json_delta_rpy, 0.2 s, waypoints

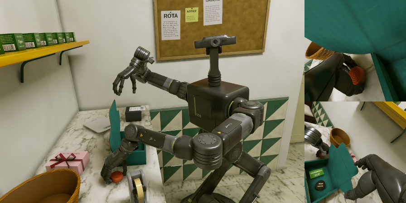R 417 -235 311, 16 3 -99, 96 20 17, 83, tips 15 -2 124, 21 95 127, 4 96 125, -13 96 122, -27 96 106. L 595 -11 16, 0 0 -100, -98 21 0, 54, tips 15 -11 124, 21 -80 125, 4 -81 125, -13 -74 122, -28 -90 109. Base. Camera 773 713 608, -44 -83 -34, -87 49 -7

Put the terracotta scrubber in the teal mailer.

{"right": {"position": {"x": 0.3, "y": -0.2, "z": 0.2}, "thumb": {"thumb_x": 0.1, "thumb_y": 0.5, "thumb_z": 0.0}, "index": {"index_x": 0.5, "index_y": 5.0, "index_z": -2.0}, "middle": {"middle_x": 0.0, "middle_y": 0.2, "middle_z": 0.0}, "ring": {"ring_x": 0.0, "ring_y": 0.6, "ring_z": 0.0}, "little": {"little_x": -0.2, "little_y": 1.0, "little_z": -0.3}}, "left": {"position": {"x": 0.3, "y": -0.2, "z": 4.8}, "grip": 0.40, "thumb": {"thumb_x": 1.1, "thumb_y": -13.7, "thumb_z": -1.0}, "index": {"index_x": 0.0, "index_y": 9.0, "index_z": -1.0}, "middle": {"middle_x": 0.0, "middle_y": 3.8, "middle_z": -0.1}, "ring": {"ring_x": 0.0, "ring_y": -1.5, "ring_z": -0.1}, "little": {"little_x": 0.1, "little_y": -0.2, "little_z": 0.1}}}
